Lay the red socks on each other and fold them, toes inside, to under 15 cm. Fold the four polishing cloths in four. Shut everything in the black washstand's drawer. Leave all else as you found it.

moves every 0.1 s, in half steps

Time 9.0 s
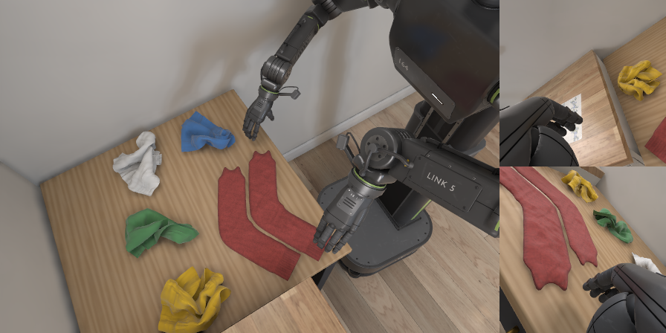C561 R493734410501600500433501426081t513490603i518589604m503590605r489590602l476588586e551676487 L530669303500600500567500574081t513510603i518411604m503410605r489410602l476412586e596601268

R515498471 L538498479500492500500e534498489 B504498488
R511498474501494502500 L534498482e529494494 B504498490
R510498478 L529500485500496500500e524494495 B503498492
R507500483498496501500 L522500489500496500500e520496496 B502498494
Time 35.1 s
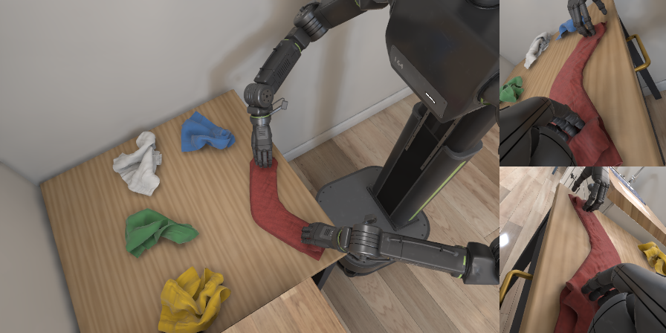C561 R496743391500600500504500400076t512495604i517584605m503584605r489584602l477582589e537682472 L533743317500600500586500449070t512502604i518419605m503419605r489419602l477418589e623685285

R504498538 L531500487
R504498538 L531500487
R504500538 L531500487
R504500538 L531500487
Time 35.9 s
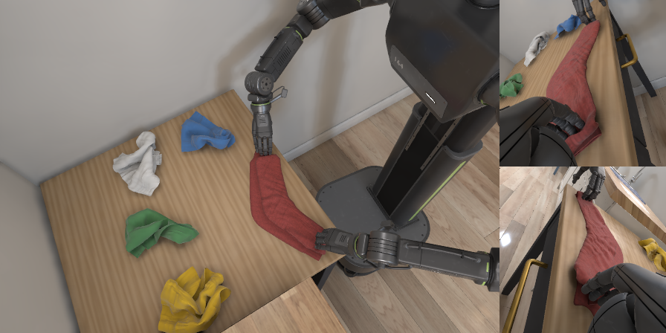C561 R497742403500600500504500400077t512495604i517584605m503584605r489584602l477582589e539677480 L542743313500600500586500449070t512502604i518419605m503419605r489419602l477418589e631679281

R498472504 L505472498
R498468499 L503468499
R498466499 L502466501
R498466499 L502466501
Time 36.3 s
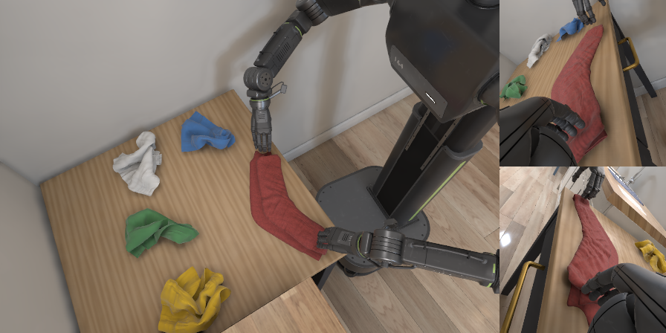C561 R496738403500600500504500400077t512495604i517584605m503584605r489584602l477582589e538676481 L543738313500600500586500449070t512502604i518419605m503419605r489419602l477418589e631677280

R498464499 L502464501
R498466499 L502466501
L502476501
L502486501
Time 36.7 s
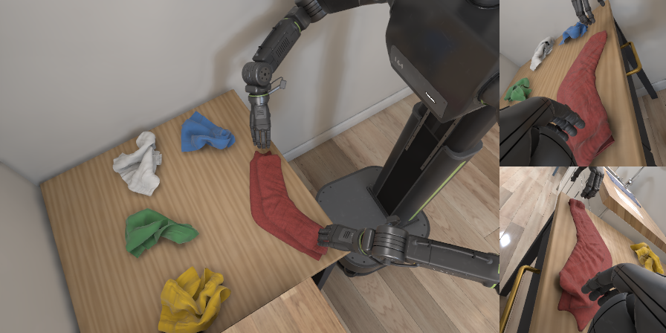C561 R496733403500600500504500400077t512495604i517584605m503584605r489584602l477582589e537674482 L543733313500600500586500449070t512502604i518419605m503419605r489419602l477418589e632675278

R502494501
hold
hold
hold
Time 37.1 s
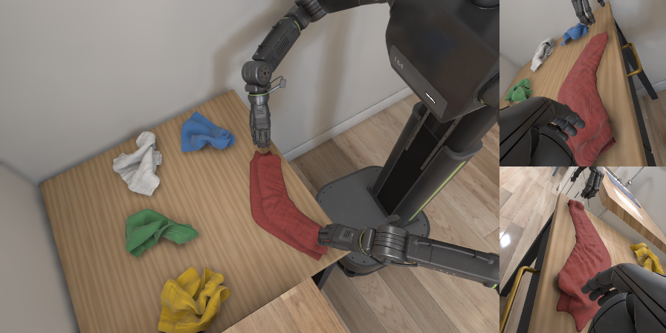C561 R496732403500600500504500400077t512495604i517584605m503584605r489584602l477582589e537673482 L543732313500600500586500449070t512502604i518419605m503419605r489419602l477418589e632675278

R505500472500498500500t500501500i500499500r500499500l500501499 L484500513500504500500
R508502445500494500500 L466502525500510500500
R508502423500492500500t500506501i500497501m500498500 L453504535500514500500
R507502414500490500500t500502500i500498500r500498500l499501499 L445502538500516500500
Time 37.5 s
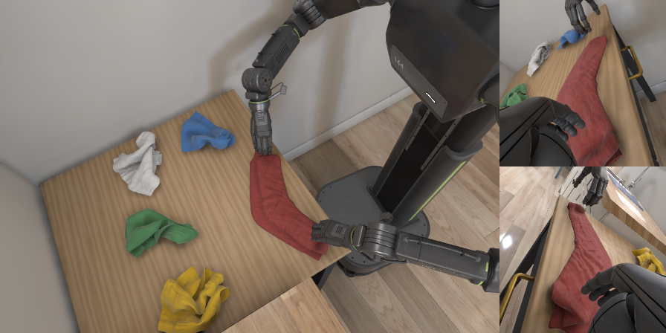C561 R496733395500600500507500400072t512498605i517582606m503583605r489583602l478580590e536677478 L538733316500600500583500445070t512502604i518419605m503419605r489419602l477418589e627678279

R508502412500490500500t500505501i500497500 L445502540500516500500
R511502411500490500500t500499500i500500499m500498500 L446502541500516500500
R511502411499492502500t500502500i501500500r500499500 L446502541499516502500
R512504414499492502500t500507500i500497501m500497500 L449504540499516502500
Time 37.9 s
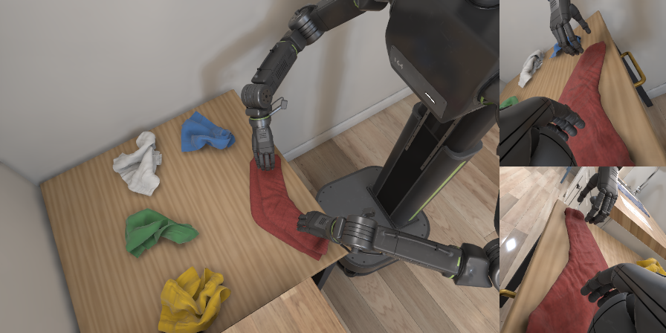C561 R498734381500600500512500401069t512500605i518581605m503581605r490581602l477579590e532682467 L529734322500600500578500437070t512502604i518419605m503419605r489419602l477418589e617683283

R512514425499492502500t500499499i500499500m500499500 L452516537499512502500
R513528436 L460528533500510500500
R514538445m500501500 L467538532500508500500
R513542453500496500500i500501500 L473542530
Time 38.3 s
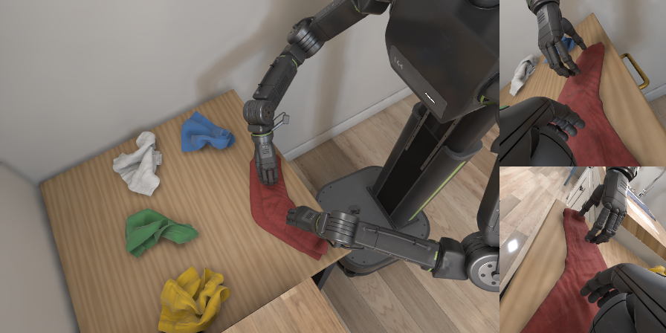C561 R499738370500600500515500401069t512499604i518580605m503580605r490581602l477579590e531686457 L522738327500600500574500433070t512502604i518419605m503419605r489419602l477418589e609687287

R511534468t500499500i500501500 L481534520
R507526483 L491526511
R505520493 L498520506
R503516499 L499516502
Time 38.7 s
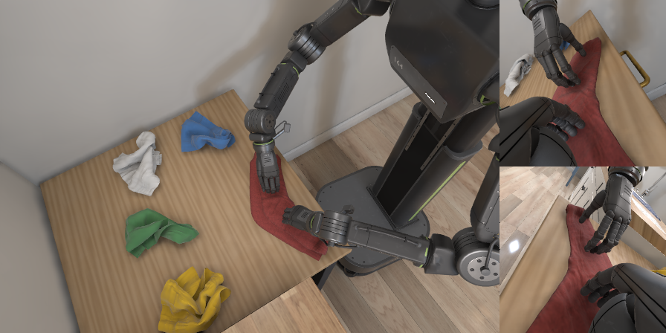C561 R500743367500600500516500401070t512498604i518581605m503581605r490581602l477579590e531688452 L520743329500600500574500432070t512502604i518419605m503419605r489419602l477418589e606689290

R499510497499502502500 L498510499
R495504496500504500500 L494504498500498500500
R492500494500506500500 L493502497500496500500
R490500494 L491500496500494500500
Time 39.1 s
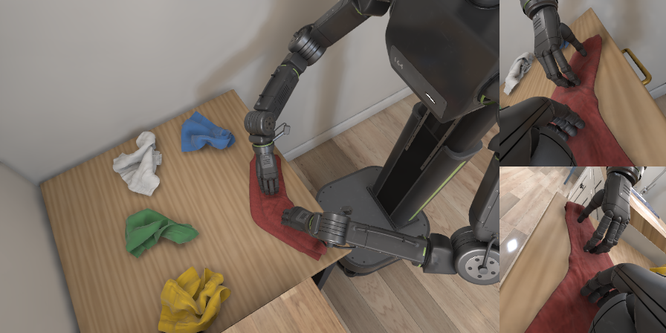C561 R499744366500600500515500401070t512498604i518581605m503581605r490581602l477579590e531688451 L519744329500600500574500433070t512502604i518419605m503419605r489419602l477418589e605689291

R490500494500506500500 L491500496500494500500
R492498494 L491498496500494500500
R493498495 L493498497
R497498497499502502500
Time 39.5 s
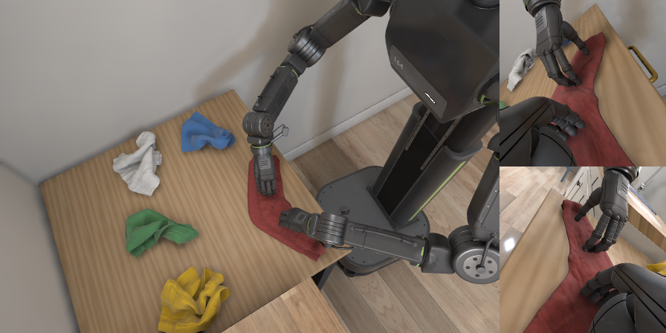C561 R498744365500600500512500401070t512498604i518581605m503581605r490581602l477579590e531688450 L518744328500600500576500435070t512502604i518419605m503419605r489419602l477418589e605689292

hold
hold
hold
R501490503 L502490501
R501482503 L502482501
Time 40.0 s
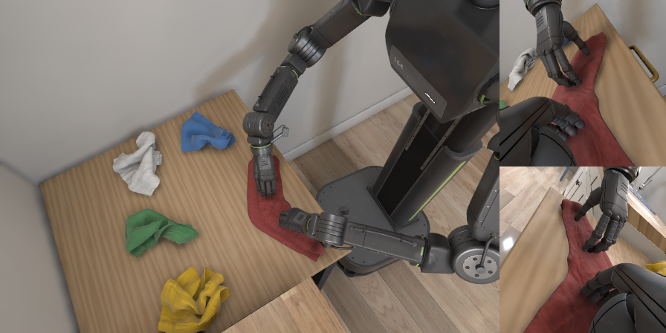C561 R497744365500600500512500401070t512498604i518581605m503581605r490581602l477579590e531688450 L518744328500600500577500436070t512502604i518419605m503419605r489419602l477418589e604689292

R502474501 L502474501
R504474502 L504474502499500502500
R512482503496502509500 L508482508494500508500
R523492503495504517500 L514492514487502516500
